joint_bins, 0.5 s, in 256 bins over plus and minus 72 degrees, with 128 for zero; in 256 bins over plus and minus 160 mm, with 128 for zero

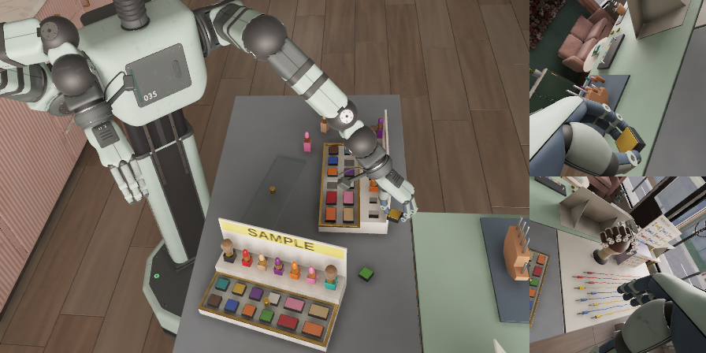R joints 155 40 63 114 74 -16 -19, 462 -189 449, 0 0 -100, 100 0 0, 81, tips 13 -10 103, 18 89 104, 3 90 105, -11 90 102. L joints 116 -9 -25 82 -8 -2 33, 633 306 153, 0 0 -100, -90 -43 0, 24, tips 13 -22 104, 20 -58 105, 5 -58 105, -8 -35 49. Torso joints 817. Base. Camera 1184 -268 1120, -62 30 -72, 52 85 -10

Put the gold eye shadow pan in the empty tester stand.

128 128 128 128 128 128 128 255 128 128 128 128 128 128 128 128 128 128 128 128 158 135 113 168 93 142 77 29 128 128 128 128 128 128 128 128 128 128 127 127 128 128 128 128
